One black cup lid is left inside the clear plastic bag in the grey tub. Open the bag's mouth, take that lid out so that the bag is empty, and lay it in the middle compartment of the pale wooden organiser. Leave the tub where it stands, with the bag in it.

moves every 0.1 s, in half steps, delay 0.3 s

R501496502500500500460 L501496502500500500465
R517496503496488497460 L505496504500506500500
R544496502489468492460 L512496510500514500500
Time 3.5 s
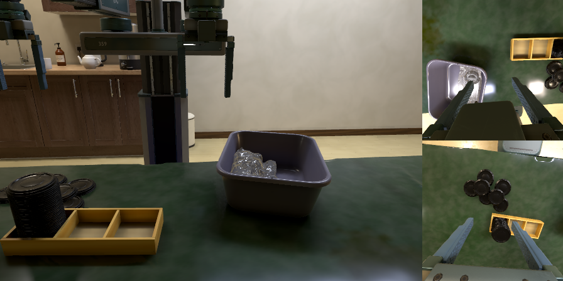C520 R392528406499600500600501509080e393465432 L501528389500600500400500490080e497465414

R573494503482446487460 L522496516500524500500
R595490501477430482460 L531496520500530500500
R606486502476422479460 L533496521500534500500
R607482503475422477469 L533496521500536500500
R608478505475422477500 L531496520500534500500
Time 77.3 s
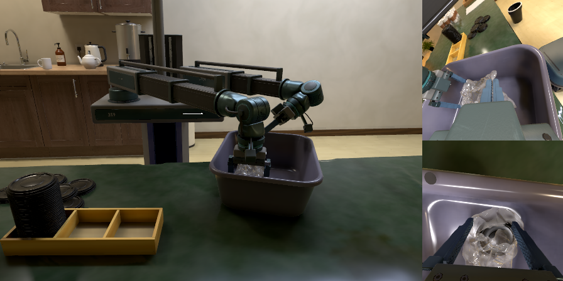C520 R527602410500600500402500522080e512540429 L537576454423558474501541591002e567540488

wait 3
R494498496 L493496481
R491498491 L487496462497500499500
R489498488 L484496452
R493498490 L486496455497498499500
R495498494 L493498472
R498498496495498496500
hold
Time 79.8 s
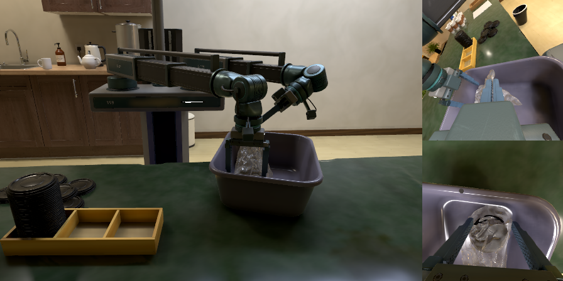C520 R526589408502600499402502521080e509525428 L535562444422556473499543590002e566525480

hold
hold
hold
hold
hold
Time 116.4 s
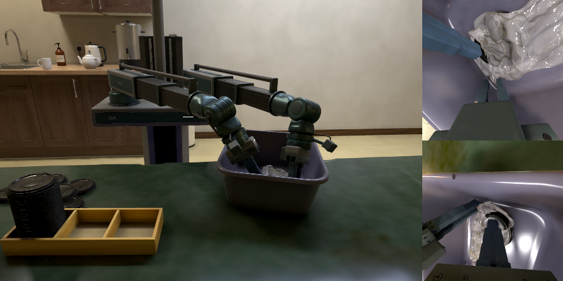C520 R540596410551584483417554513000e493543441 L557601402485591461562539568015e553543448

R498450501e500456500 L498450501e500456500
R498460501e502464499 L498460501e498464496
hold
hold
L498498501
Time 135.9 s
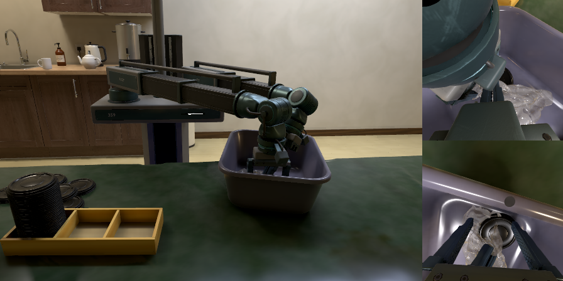C520 R540603408498600500400498498080e524540427 L541592416457583464437500577002e554540459

R491498500 L520514517511490490500
R491498500 L520512517511490490500
R491498500 L521510519509490491500
L519508519507488492500
R491498500 L519508519507486492500
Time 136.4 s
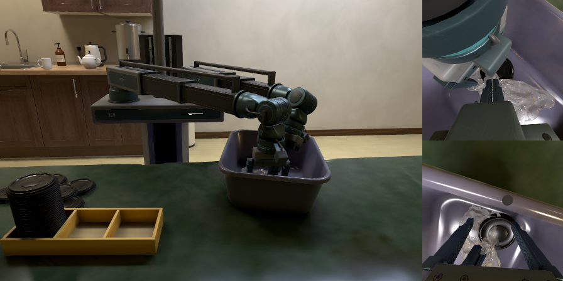C520 R539603408498600500400498498079e524540427 L546595420465588467431499573002e554540461

L518508518507488492500
R493498499 L515506517506490495500
R491498500 L512504514504492495500
L505502506503494496500
L501500502
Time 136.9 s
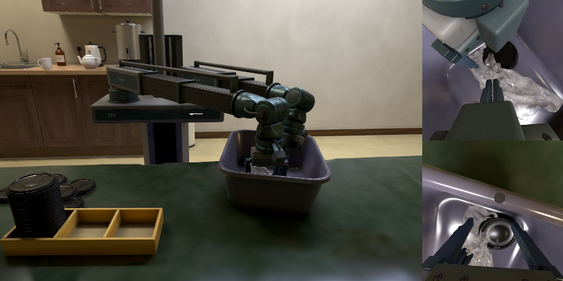C520 R538603409498600500400498498079e523540428 L552598425475592470424500565002e553540464

hold
hold
hold
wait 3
R496498500 L505498497500494500500
R495498503 L512498494500486500500
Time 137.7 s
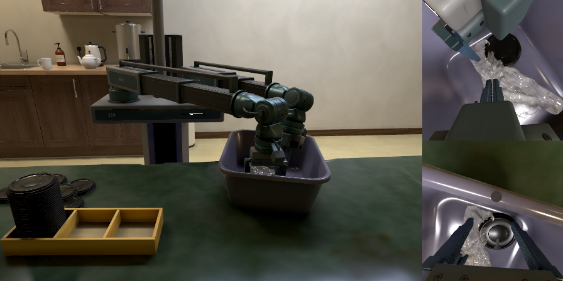C520 R538603409498600500400498498079e522540428 L553599427478593471421500561002e552540465

R496498505 L519498493500480500500
R496498505 L522498491500476500500
R496498506 L524500490501474497500
R496498506 L525500492501474497500
R497498508 L525498492499474498500
R497498508 L525498492499474498500
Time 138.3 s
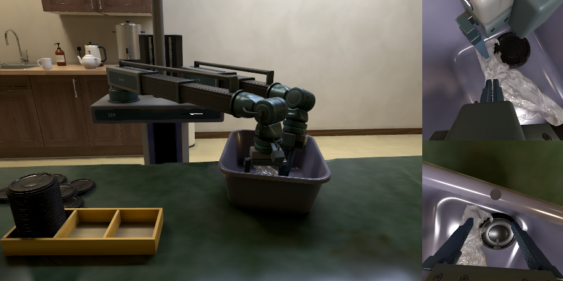C520 R537603409498600499400498498079e522540428 L557598425482593469413500550002e554540465

R497498508 L520498492500478500500
R498498510 L517498494500484500500
L508498498500490500500
hold
hold
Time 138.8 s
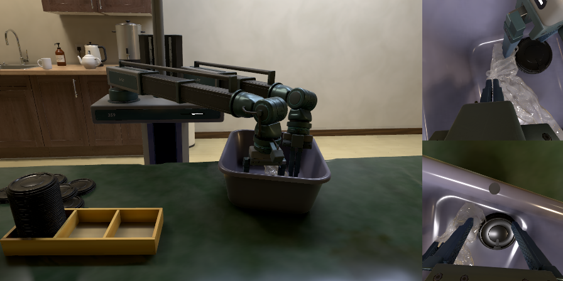C520 R537603410498600499400498497080e522540429 L564599423491593465404501528002e555540465

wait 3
L500498500
hold
R500492504e487494502 L500492500e500494500
R500480504e487482502 L500480500e500482500
R500470504e489474501 L498470501e500474500
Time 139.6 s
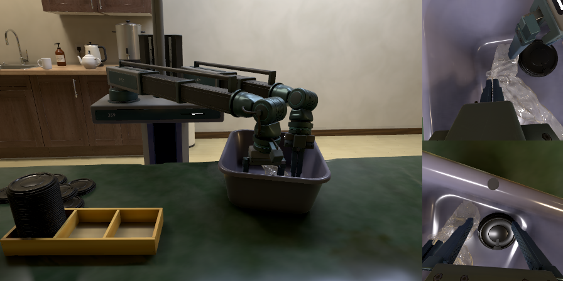C520 R537603410498600499400498497080e522540430 L565599422492593465403501524002e555540465

R499472503e494476501 L496472502e500476500
hold
R498494501 L498494501
hold
hold
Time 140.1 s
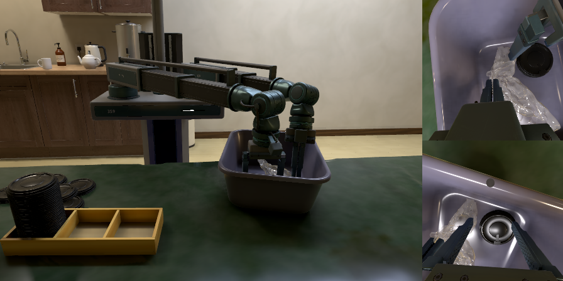C520 R537598411500600500400500498080e520536430 L565594422492593465403500524002e555536465

hold
hold
R489494501500508500500 L501496497502500499500
R479494499500514500500 L500498491504500498500
R476496497500516500500 L501500488504500498500
R479496498501514502500 L499500489504500498500
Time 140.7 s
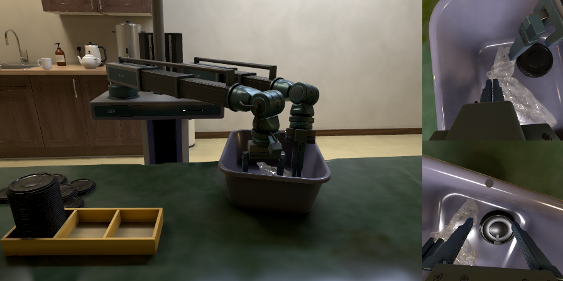C520 R537599411501600500400501498080e520536430 L565594422492593465403500524002e555536465

R487496500501508502500
hold
hold
R499496503
L500496500
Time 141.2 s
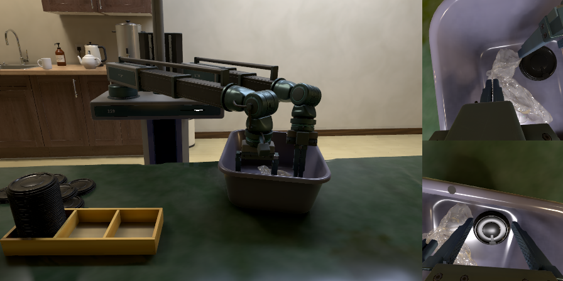C520 R532599410500600500400500510080e516535429 L566595419493595468403501524002e555535460

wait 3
R498500501 L496500502
R498512501e500516500 L496512502e500516500
R498522501e500526500 L498522501e500526500
R498524501e500528500 L501524502e502528499
R498512501e500516500 L499512503e502516499
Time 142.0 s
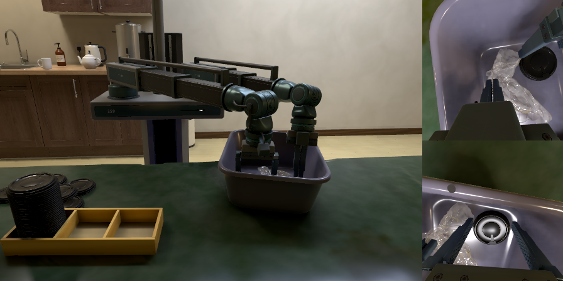C520 R532599410500600500400500510080e516536429 L566595419493595468403501524002e555536460

hold
hold
L498496501
hold
hold
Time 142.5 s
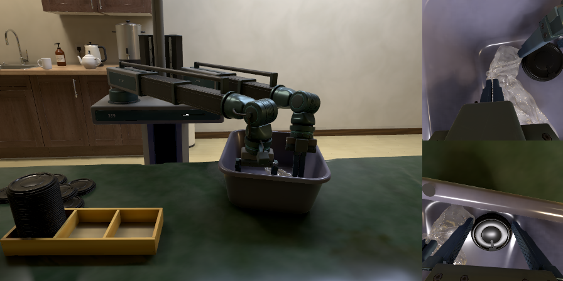C520 R532604410500600500400500510080e516541429 L566600419493594468403501524002e555541461

R498496505
R499496507
R498496510499502498500
R499496512
hold
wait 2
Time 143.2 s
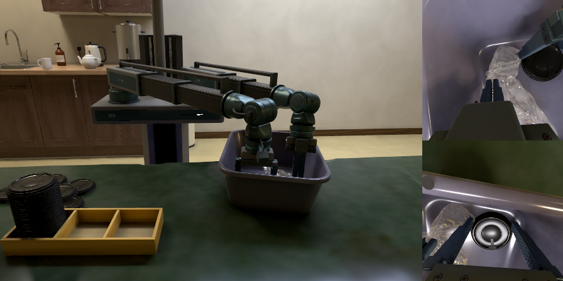C520 R532604411500600500400500510080e516541431 L566600419493595468403501524002e555541461

R498496501500500500497 L491498500502498499514
L485500501504498500500
L487498502
hold
hold
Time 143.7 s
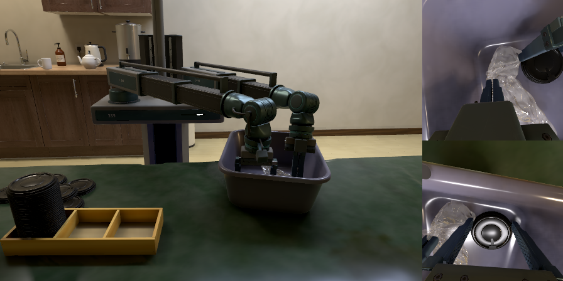C520 R532604412500600500401500511080e516541431 L565601419493595469403501523002e555541460

R499496503500500500497
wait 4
R498496501
R498494501 L498494501
R498486501e500490500 L498484501e499490498
R496472502e500478500 L498472501e499478498
R496468502e500472500 L498468501e499472498
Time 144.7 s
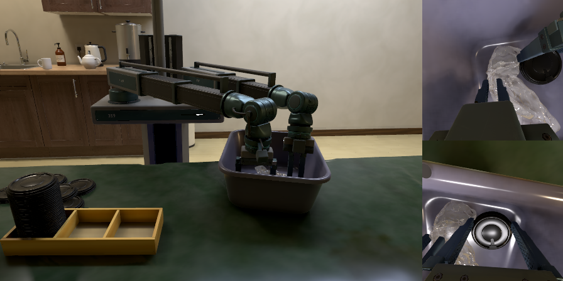C520 R533604412500600500401500511078e516541431 L564601419493595470403500523016e554541459

R498476501e500480500 L498476501e499480498
hold
hold
hold
hold
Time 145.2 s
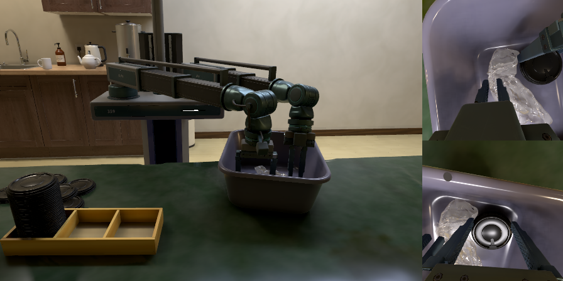C520 R532599412500600500401500511078e516536431 L564596419493595470403500523016e554536459

hold
R498488501e500492500 L499488503e500492500
R498476501e500480500 L499476503e500480500
R498460501e500466500 L496460502e498466501
R499448503e500458500 L496448502e499458503
R499438503e500456500 L498438501e501456506
R498440501e500456500 L499440503e500456504
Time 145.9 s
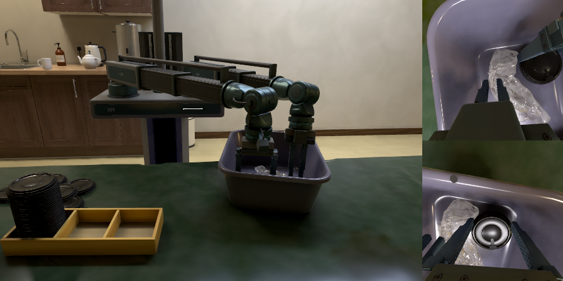C520 R532596412500600500401500511078e516534431 L564593419493595470403500523016e554534459

R498440501e500456500 L499442503e501456502
R496440502e500456500 L498442501e500456500
R496440502e500458500 L498442501e500458500
R498440501e500456500 L498442501e500456500
R498440501e502456499 L498442501e500456500
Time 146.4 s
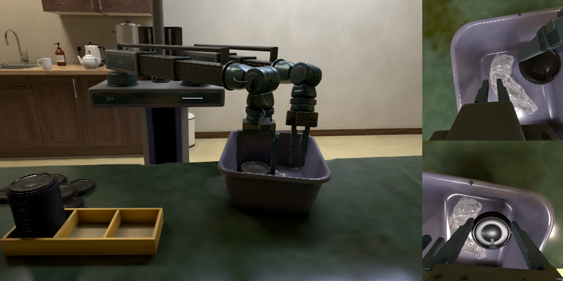C520 R533584412500600500401500511078e516521431 L564581419493595469403500523016e554521460

R499440503e500456500 L498442501e500456500
R499444503e500456500 L497446504e499456498
R498454501e500458500 L497456504e498458492
R498470501e500474500 L498472501e499474494
hold
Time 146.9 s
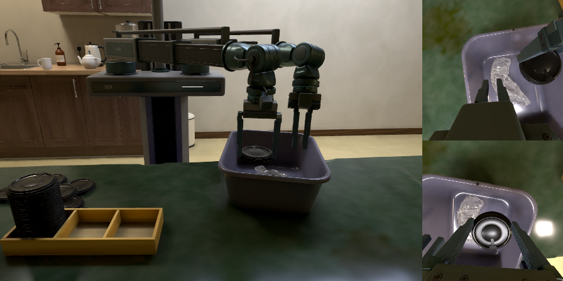C520 R532571412500600500401500511078e516509431 L564567419493595469403500523016e554509460

hold
hold
hold
R483496493496508502500 L503492505494502501540
R467496483496518505500 L509486509488504504540
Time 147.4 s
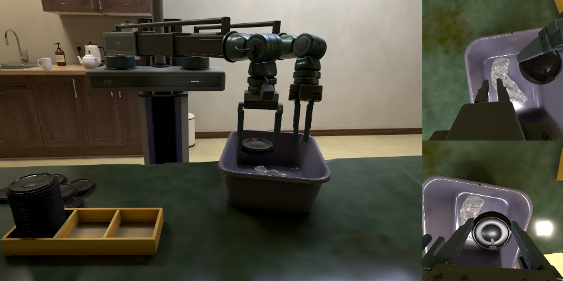C520 R533566412500600500401500511078e516503431 L564563419493595470403500523016e554503459

R452494477495526507500 L516480514483504506540
R445494472491530509500 L519476515479506506540
R442494469491532509500 L519472515477506507540
R442494469491532509500 L519470515477506507536
R442492469491532509500 L519468515477506507500
